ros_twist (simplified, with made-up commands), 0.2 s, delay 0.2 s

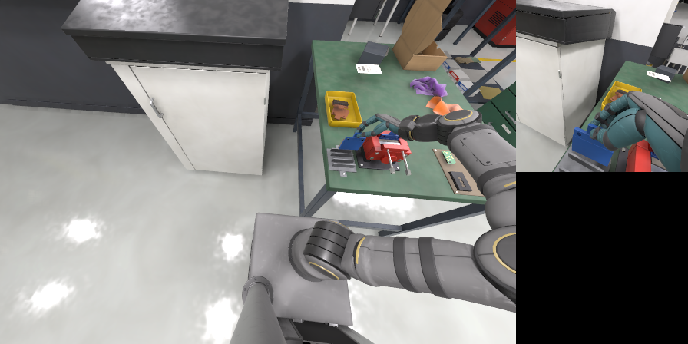R 419 -132 130, -1 57 -82, 100 1 -1, 0, tips 13 34 103, 20 45 105, 6 45 105. Base. Camera 5 164 563, 48 5 -87, 10 -100 0

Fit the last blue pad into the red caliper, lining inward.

twist: {linear: {x: -0.010, y: -0.193, z: 0.082}, angular: {x: -0.01, y: 0.05, z: 0.00}}
gripper: {position: 0.000}
thumb: {thumb_x: 0.000, thumb_y: 0.000, thumb_z: 0.000}
index: {index_x: 0.000, index_y: 0.000, index_z: 0.000}
middle: {middle_x: 0.000, middle_y: 0.000, middle_z: 0.000}
cmd_vel: {linear: {x: 0.000, y: 0.000}, angular: {z: 0.00}}
